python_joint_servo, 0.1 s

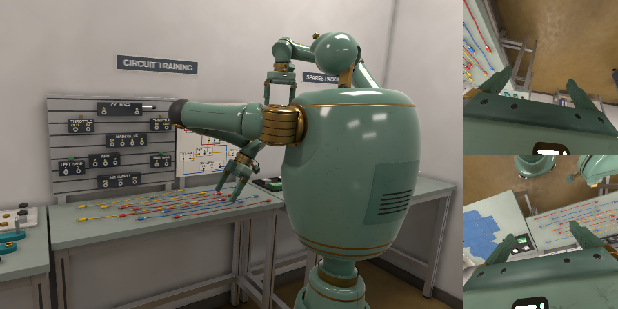R joints 137 12 -97 83 -91 119 -150, 411 -18 480, 1 0 -100, 0 100 0, 110. L joints 101 40 -117 134 -146 125 -39, 316 259 157, 0 50 -86, -100 0 0, 110. Torso joints 354. Base. Camera -655 755 523, 87 -46 -20, -46 -89 5
right.servo_j([2.397, 0.211, -1.698, 1.450, -1.589, 2.079, -2.612])
right.gripper.move(0.110)
left.servo_j([1.759, 0.706, -2.047, 2.342, -2.547, 2.182, -0.676])
left.gripper.move(0.110)
torso.move(0.354)
base.move(0.000, 0.000, 0.000)

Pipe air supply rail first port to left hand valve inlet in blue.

right.servo_j([2.397, 0.209, -1.698, 1.449, -1.588, 2.080, -2.612])
left.servo_j([1.759, 0.709, -2.047, 2.343, -2.548, 2.181, -0.676])
base.move(0.017, 0.022, 0.004)
